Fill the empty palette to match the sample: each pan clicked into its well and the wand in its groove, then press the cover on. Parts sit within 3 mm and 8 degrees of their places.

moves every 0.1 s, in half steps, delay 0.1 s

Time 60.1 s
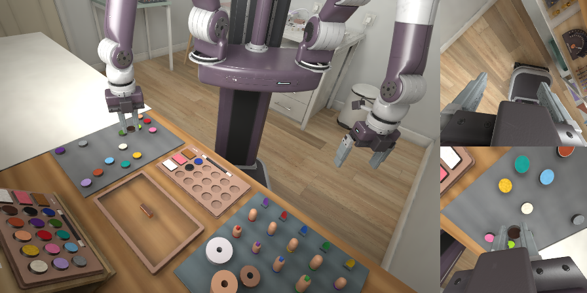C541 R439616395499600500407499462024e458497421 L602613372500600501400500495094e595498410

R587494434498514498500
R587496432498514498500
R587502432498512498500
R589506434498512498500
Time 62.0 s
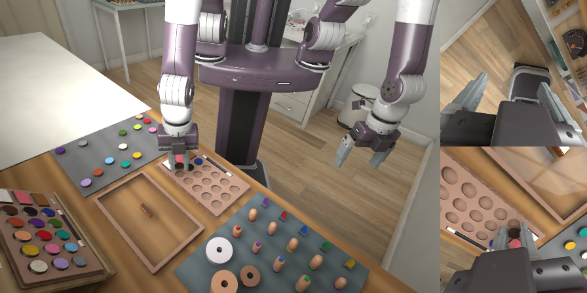C541 R479620364500600500401500483024e484504401 L602613372500600501400500495094e595498410

R502518502
R502534502
R500534502
R500522502500500500500
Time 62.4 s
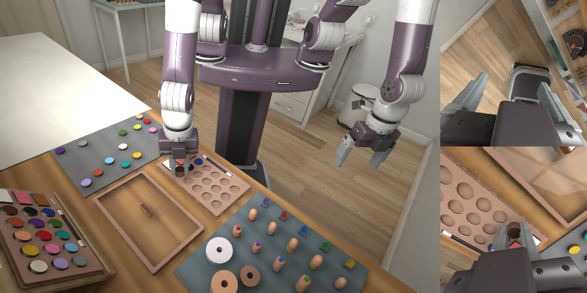C541 R480625364500600500401500483024e484507399 L602613372500600501400500495094e595498410

R500516502
R500512502
R500506502
hold
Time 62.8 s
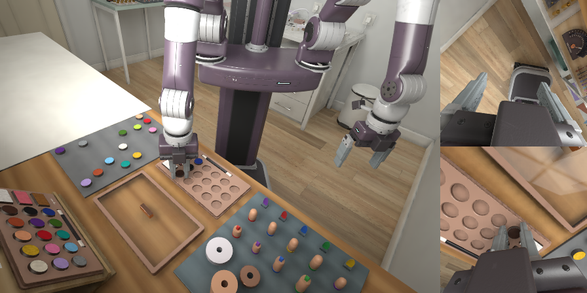C541 R480628364500600500401500483024e484510397 L602613372500600501400500495094e595498410

hold
R500500502500500500515
R500498502500500500511
R500496500
R500494500
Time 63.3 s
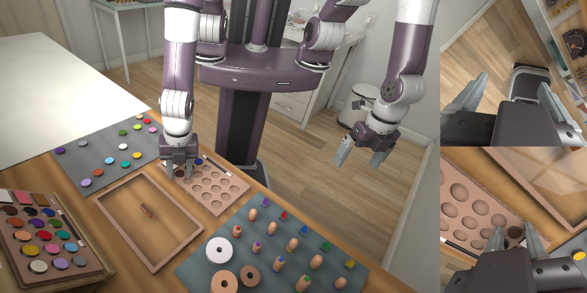C541 R479628364500600500401500483035e484510397 L602614372500600501400500495094e595498410

R500488502
R497478504
R488466512500502500500
R473458524500504500500
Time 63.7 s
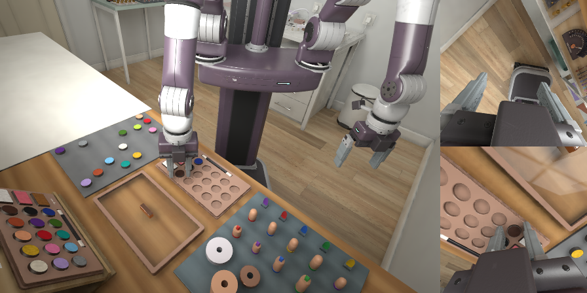C541 R479626364500600500401500483035e484508399 L602613372500600501400500495094e595498410

R448458542500504500500
R425466558500504500500
R413474566500506500500
R411480570500508500500
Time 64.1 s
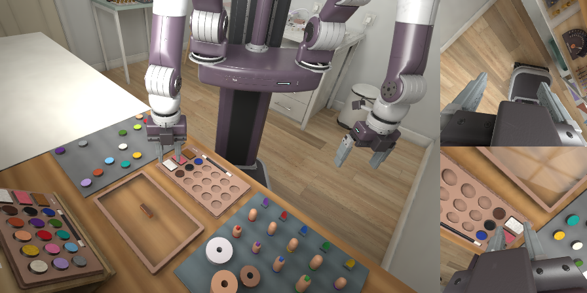C541 R469618372500600500401500486035e478501406 L602613372500600501400500495094e595498410

R411486570502506500500
R411492570502506500500
R411496570502506502500
R410502571502506502500
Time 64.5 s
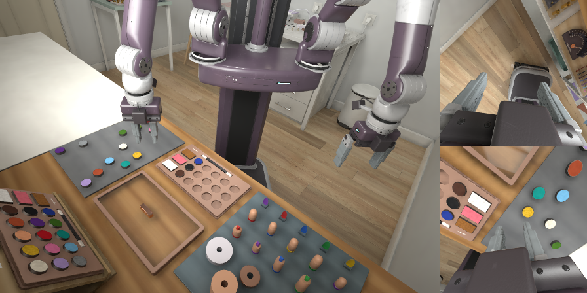C541 R451615386501600499400501490035e466497415 L602613372500600501400500495094e595498410

R411508570502506502500
R413514568502506502500
R429520557502506502500
R450522542
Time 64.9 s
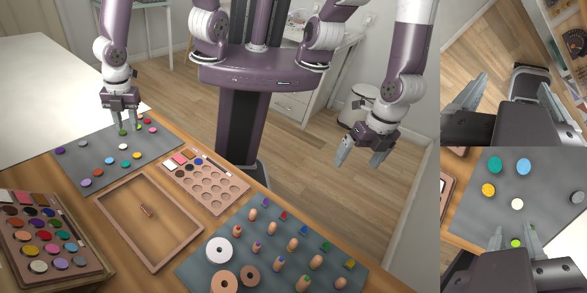C541 R432617400500600499400500495035e455498423 L602613372500600501400500495094e595498410

R474514522
R490504508
hold
hold
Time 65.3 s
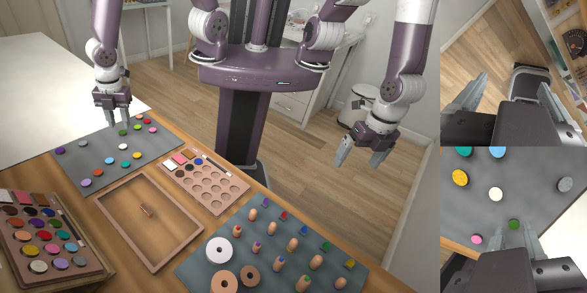C541 R425620405500600500400500496035e450500425 L602613372500600501400500495094e595498410

R502518502
R502538502
R502538502
R502524500
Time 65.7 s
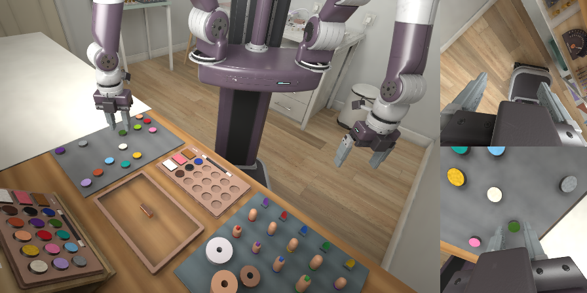C541 R425623405500600500400500496035e448503424 L602613372500600501400500495094e595498410

R502510500
hold
hold
hold
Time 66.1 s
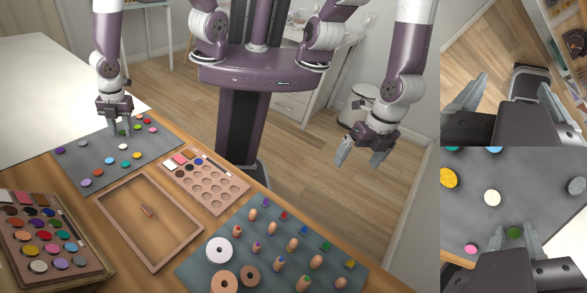C541 R426627405499600500400499496035e447506422 L602613372500600501400500495094e595498410

hold
R500498502498502500465
hold
R502498502500500500500
hold
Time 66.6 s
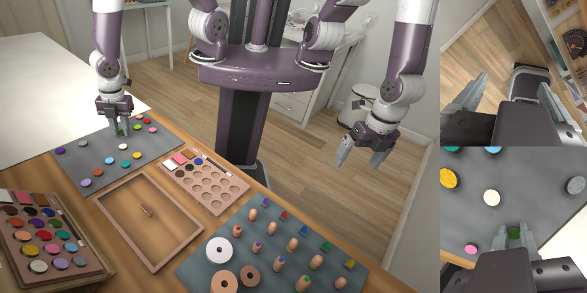C541 R425627405500600500400500497024e446506423 L602613372500600501400500495094e595498410

R502494500
R500484502
R509472497
R522464492
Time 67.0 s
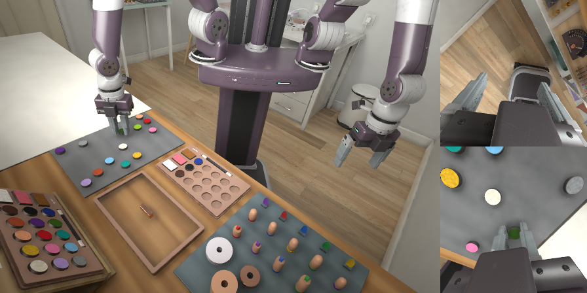C541 R425626405500600500400500497024e447505423 L602613372500600501400500495094e595498410

R546464480
R575468467
R595474458
R601478455
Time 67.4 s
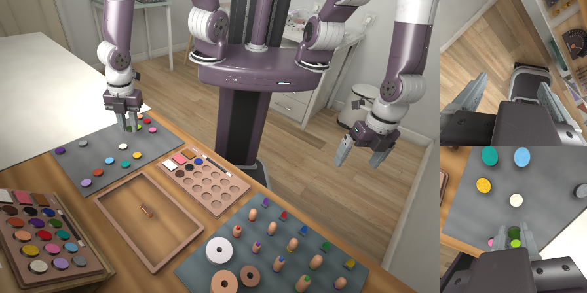C541 R437619400499600500400499497024e455499422 L602613372500600501400500495094e595498410

R606482454
R603488455
R604492453
R604496453
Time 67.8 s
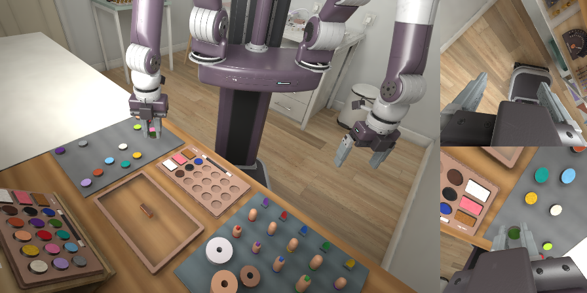C541 R458616390499600500400499497024e469495417 L602613372500600501400500495094e595498410

R606500454
R604504453
R604508453
R604512453
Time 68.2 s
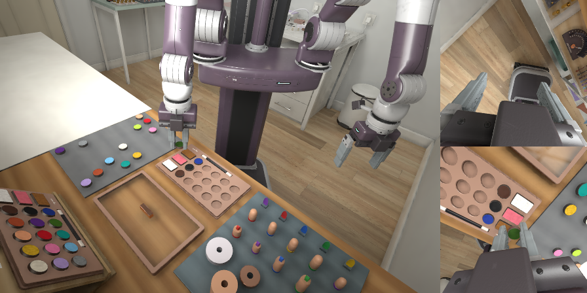C541 R480616380499600500400499497024e483496411 L602613372500600501400500495094e595498410

R592516459
R573520468
R546518482
R520508491
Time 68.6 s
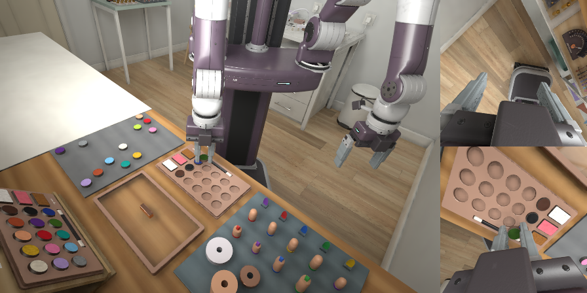C541 R497620372499600500400499497024e494500405 L602613372500600501400500495094e595498410

hold
R500498500500500500500
R500500502
hold
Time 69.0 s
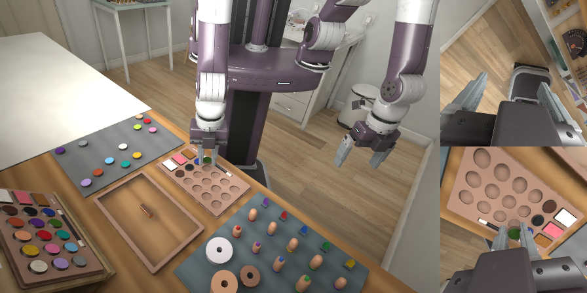C541 R498620371500600500400500497024e495502404 L602613372500600501400500495094e595498410

hold
R500518502
R500534502
R500534500
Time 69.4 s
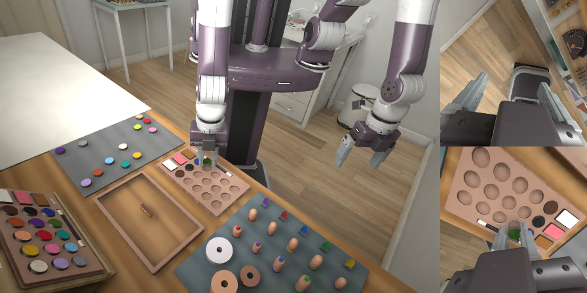C541 R498623371500600500400500497024e496503403 L602613372500600501400500495094e595498410

R500522500
R500516502
R499512504
R500508502
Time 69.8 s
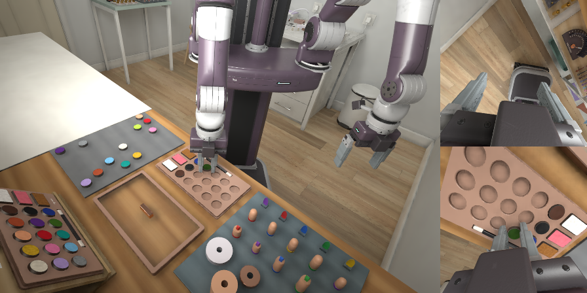C541 R498628371500600500400500497024e496507400 L602613372500600501400500495094e595498410

hold
hold
R500502500500500500515
R500498500500500500511
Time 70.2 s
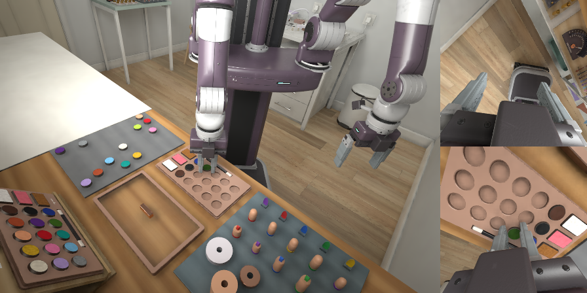C541 R498628371500600500400500497024e496508400 L602613372500600501400500495094e595498410

hold
R500494502
R500488502
R498478502
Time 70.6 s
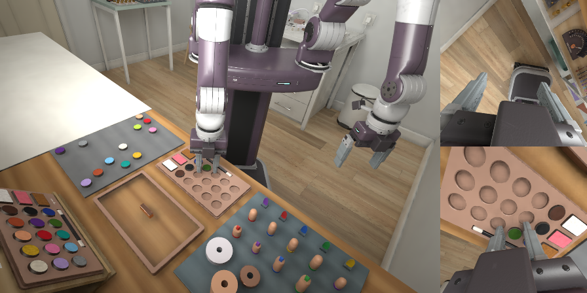C541 R498628371500600500400500497035e496507400 L602613372500600501400500495094e595498410

R485472503
R467468504
R436470507
R409472508
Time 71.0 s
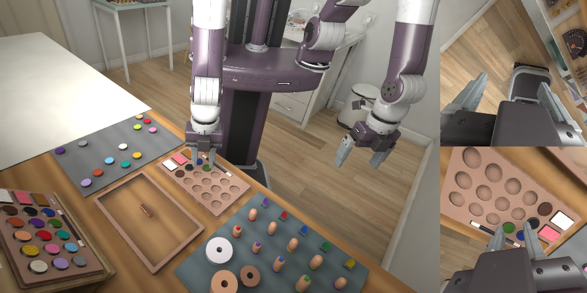C541 R494622371500600500400500496035e494503403 L602613372500600501400500495094e595498410

R395476510
R391478509
R391482509
R391486509
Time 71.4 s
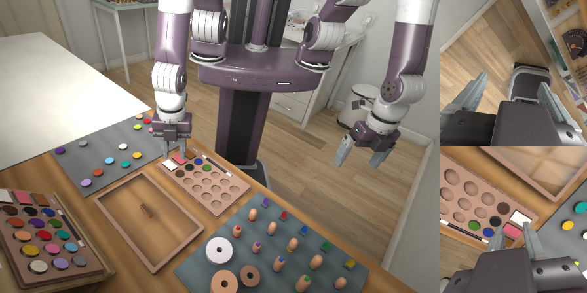C541 R472617373501600500400501497035e481500407 L602613372500600501400500495094e595498410

R391488509500500502500
R390490511
R391492509
R390494511
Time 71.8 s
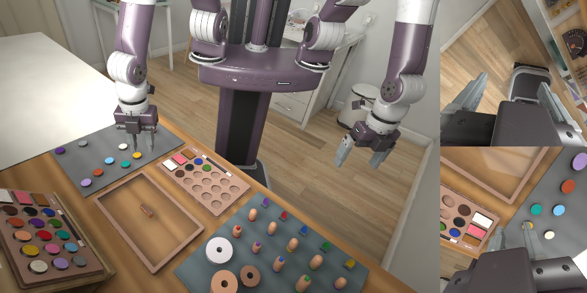C541 R452615374501600500400501497035e468500410 L602613372500600501400500495094e595498410

R391496509
R391500509
R391502509500500502500
R393504509
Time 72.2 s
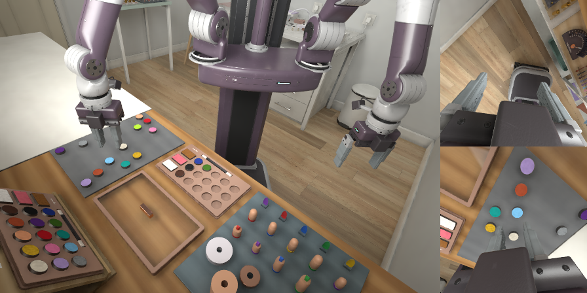C541 R427615376501600500400501497035e456504412 L602613372500600501400500495094e595498410

R393506509
R389508509
R391510509
R395510510
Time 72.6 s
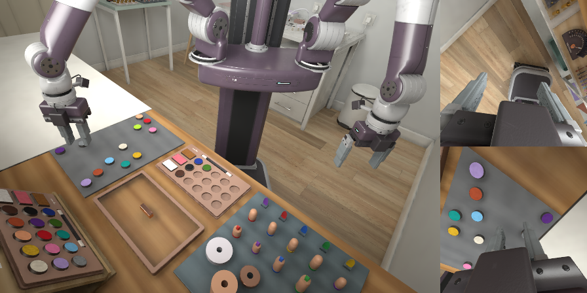C541 R404616378501600500400501496035e443512414 L602613372500600501400500495094e595498410

R415514507
R440516506
R469510503
hold
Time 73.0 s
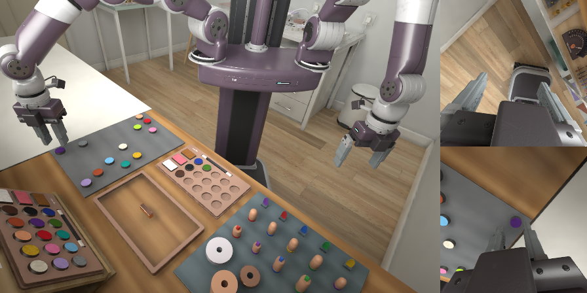C541 R388620379500600500400501496035e434523415 L602613372500600501400500495094e595498410

R500498502
hold
R500502502
R502518498
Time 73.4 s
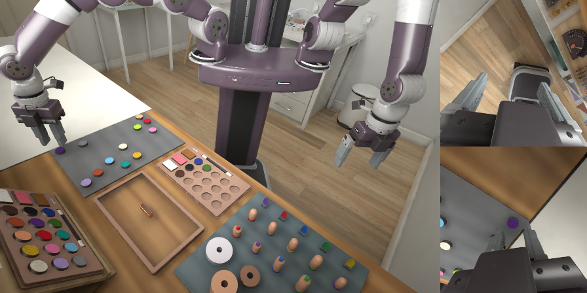C541 R388620379500600500400500496035e433524415 L602613372500600501400500495094e595498410

R506534499
R506536499
R502524500
R502510502
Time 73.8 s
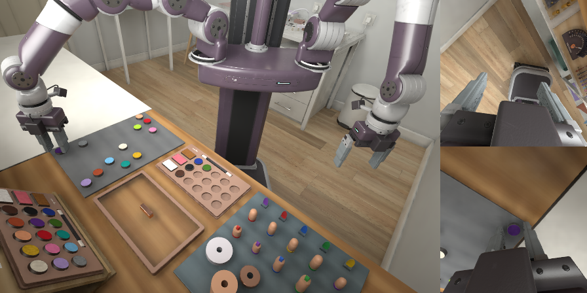C541 R388626379500600500400500497035e432528414 L602613372500600501400500495094e595498410

R502500502
hold
hold
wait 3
R504496503
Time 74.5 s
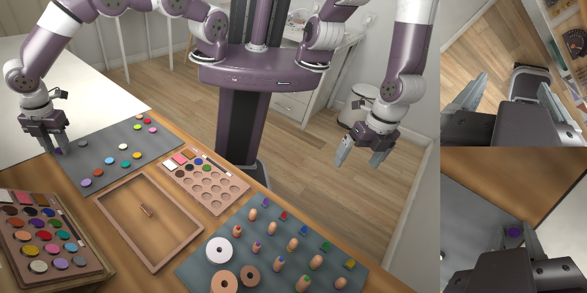C541 R388627379500600500400500497035e432529413 L602613372500600501400500495094e595498410

hold
hold
hold
R502498500500500500465
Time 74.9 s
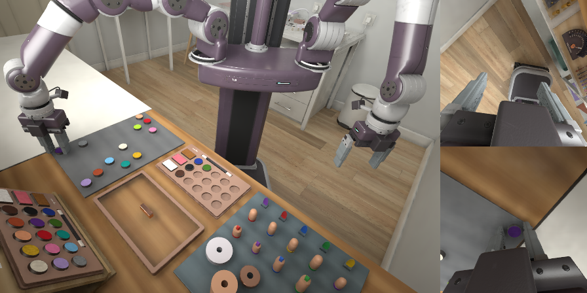C541 R388627379500600500400500497035e432528414 L602613372500600501400500495094e595498410

hold
hold
hold
R502492502
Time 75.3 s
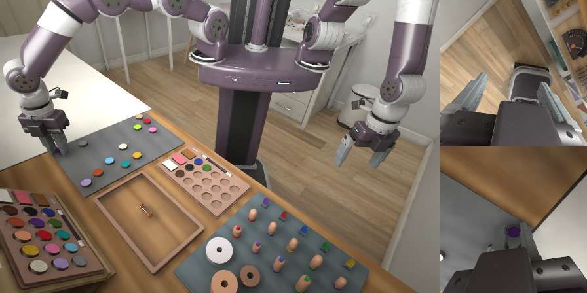C541 R388627379500600500400500497024e432528413 L602613372500600501400500495094e595498410

R502482502
R510474502
R525468498
R552468495
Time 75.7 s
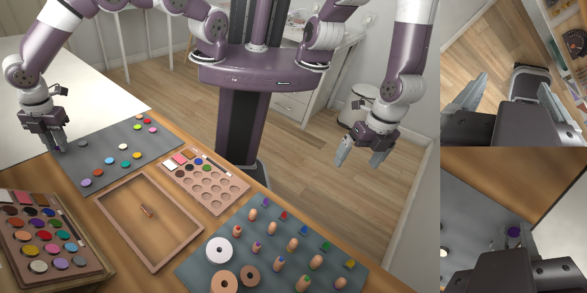C541 R389624379499600500400499497024e433526414 L602613372500600501400500495094e595498410

R583472490
R606474488
R614476488
R616480488
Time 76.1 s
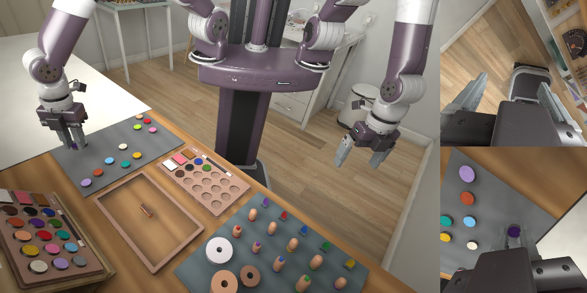C541 R407619377499600500400499497024e442515413 L602613372500600501400500495094e595498410

R614484488
R614488486
R616490486
R616492486
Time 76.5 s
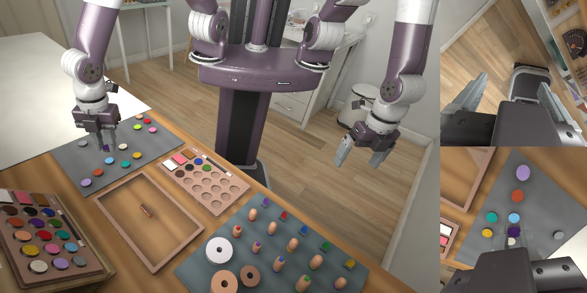C541 R430616373499600500400499497024e455506410 L602613372500600501400500495094e595498410

R616496488
R614500488
R614500486
R614504486
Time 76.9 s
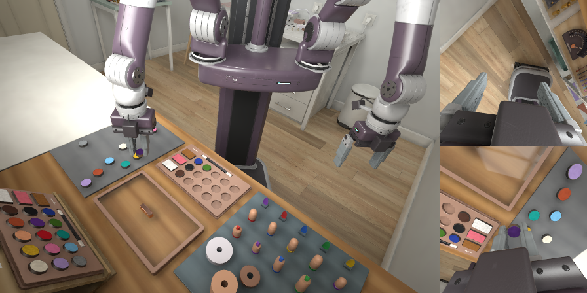C541 R454616370499600500400499497024e468502408 L602613372500600501400500495094e595498410

R614506486
R614508486
R616510488
R601514489
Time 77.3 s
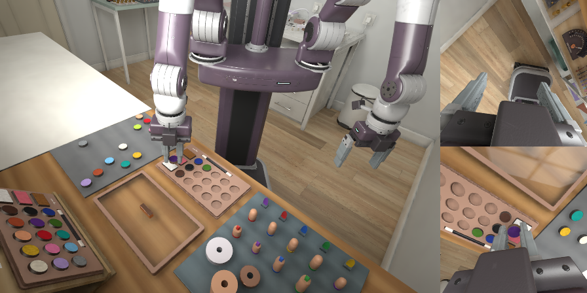C541 R478617367499600500400499497024e482501405 L602613372500600501400500495094e595498410

R579518492
R550516495
R523506498
hold
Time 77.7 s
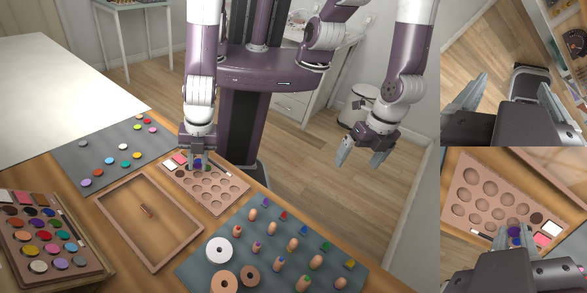C541 R492620366500600500400500497024e491503402 L602613372500600501400500495094e595498410

hold
hold
R500500500
R500502500
R500518500
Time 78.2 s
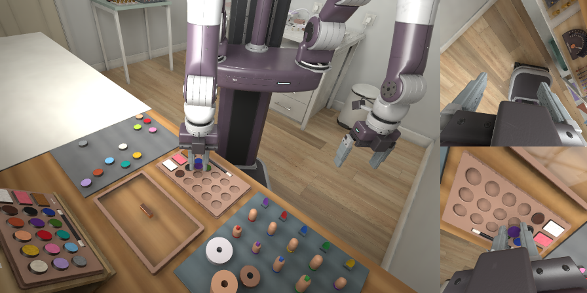C541 R492620366500600500400500497024e492504402 L602613372500600501400500495094e595498410

R500532502
R500532502
R500522502
R500514502
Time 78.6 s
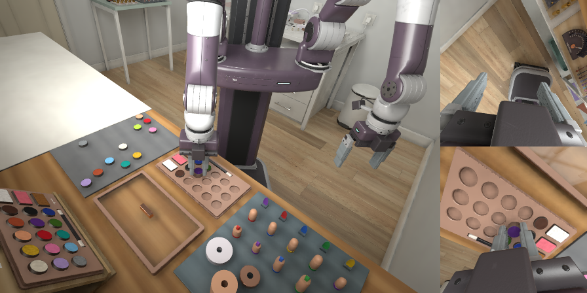C541 R492626365500600500400500497024e492508399 L602613372500600501400500495094e595498410

R500512502
hold
hold
hold
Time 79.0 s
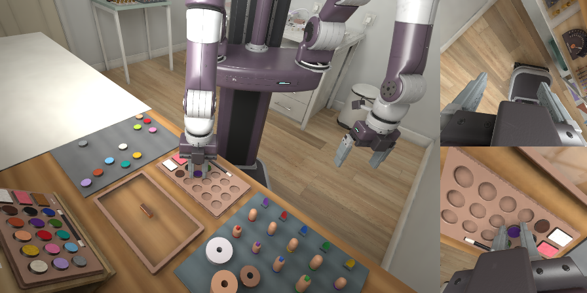C541 R492628365500600500400500497024e492509398 L602613372500600501400500495094e595498410

hold
R502500500500500500515
R502498500500500500511
hold
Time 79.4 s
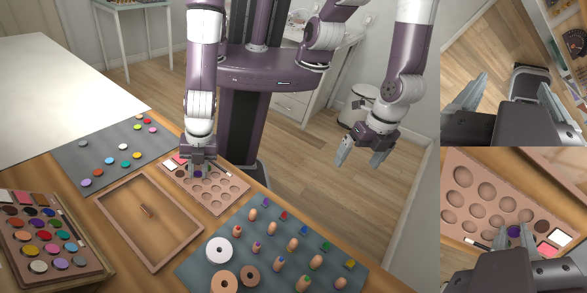C541 R492628365500600500400500496029e492509398 L602613372500600501400500495094e595498410

R500494502
R500486502
R498478502
R486468502
